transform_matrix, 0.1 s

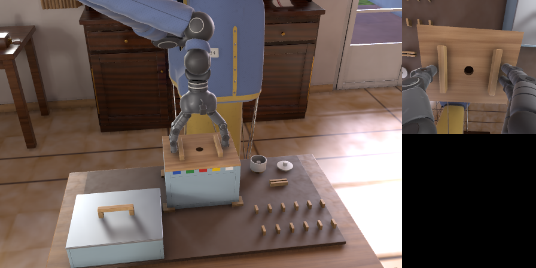R 736 -169 195, 11 0 -99, 1 -100 0, 143, tips 0 -84 177, 15 82 179, -15 82 178. Base. Camera 1803 -281 893, -84 9 -53, 11 99 -1
matrix: 0.994 0.008 0.112 0.736 0.008 -1.000 -0.001 -0.169 0.112 0.002 -0.994 0.195; gripper: 0.143; thumb: 0.000 -0.084 0.177; index: 0.015 0.082 0.179; middle: -0.015 0.082 0.178
base: 0.000 0.000 0.000

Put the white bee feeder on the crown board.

matrix: 0.994 0.008 0.112 0.736 0.008 -1.000 -0.001 -0.169 0.112 0.002 -0.994 0.203
